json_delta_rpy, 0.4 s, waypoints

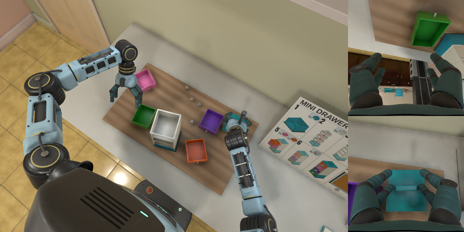R 614 -138 887, 70 10 -71, 14 -99 0, 55, tips 18 -35 131, 19 36 131, -19 36 131, -19 -36 131. L 407 318 995, -51 -15 -85, 26 -96 1, 98, tips 19 57 131, 19 -57 131, -19 -56 131, -19 56 131. Base. Camera 160 -69 1855, 31 19 -93, 50 -86 0

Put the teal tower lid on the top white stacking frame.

{"right": {"position": {"x": -0.8, "y": -0.3, "z": -2.9}, "grip": 0.31, "thumb": {"thumb_x": 0.0, "thumb_y": 10.4, "thumb_z": -1.5}, "index": {"index_x": 0.0, "index_y": -13.8, "index_z": -1.9}, "middle": {"middle_x": 0.0, "middle_y": -13.9, "middle_z": -2.1}, "ring": {"ring_x": 0.0, "ring_y": 14.0, "ring_z": -2.1}}, "left": {"position": {"x": -0.1, "y": 0.0, "z": 0.0}, "thumb": {"thumb_x": 0.0, "thumb_y": 0.0, "thumb_z": -0.2}, "index": {"index_x": 0.0, "index_y": 0.5, "index_z": -0.6}, "middle": {"middle_x": 0.0, "middle_y": -0.3, "middle_z": -0.5}, "ring": {"ring_x": 0.0, "ring_y": 0.4, "ring_z": -0.5}}, "base": {"forward": 0.0, "left": -0.1, "turn_left": 0.0}}
